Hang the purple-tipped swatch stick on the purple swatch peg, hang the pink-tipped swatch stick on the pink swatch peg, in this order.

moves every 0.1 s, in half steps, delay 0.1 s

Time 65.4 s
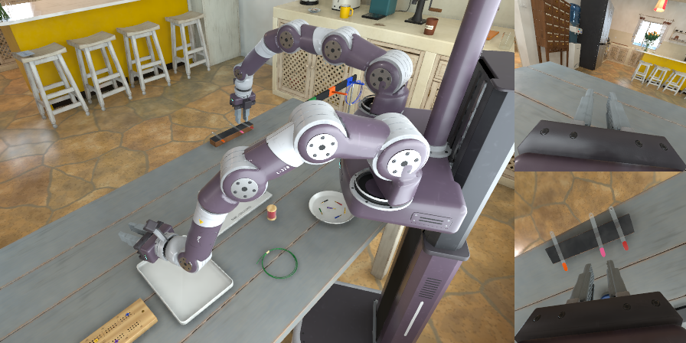C538 R481681567491599511584502554026e529580525 L408671407413513547547496588026e491602380

R509536525504488501500
R502522507
R502512501
R501504498
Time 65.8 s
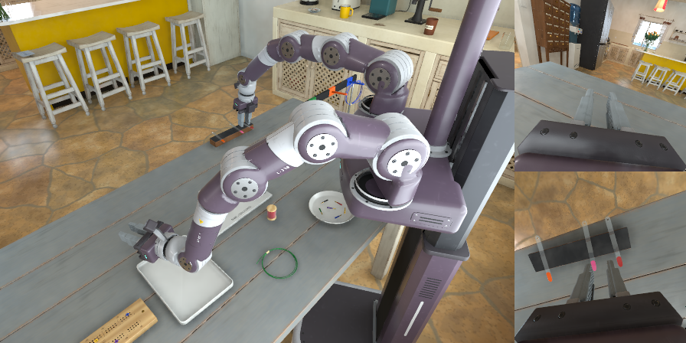C538 R483688573490599513579500561026e531589529 L408671407413513547547496588026e491602380

R501502498
hold
hold
hold
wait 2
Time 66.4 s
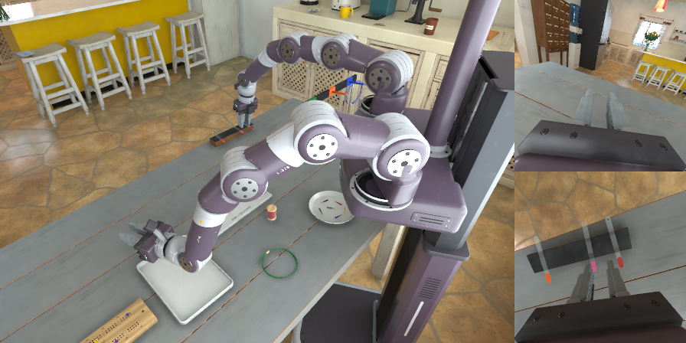C538 R483688573489599513579500561026e531590529 L408671407413513547547496588026e491602380

R502496497
hold
hold
hold
R496506492
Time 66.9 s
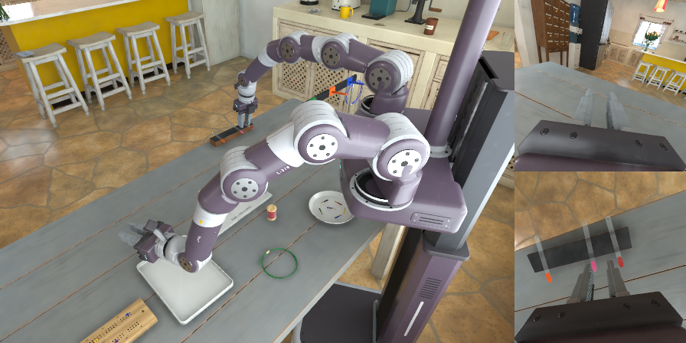C538 R483688572489599513579500561026e531589528 L408671406413513547547496588026e491602380

R494518485502498501500
R492532481
R492538481
R494534488
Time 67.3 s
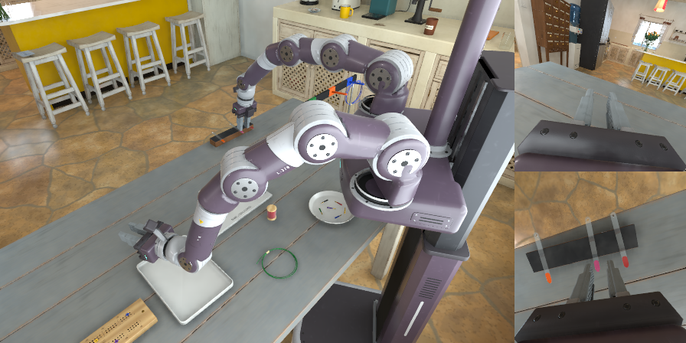C538 R481692570489598514579500562026e530592527 L408671406413513547547496588026e491602380

R499524494
R501514498
R501506498
hold
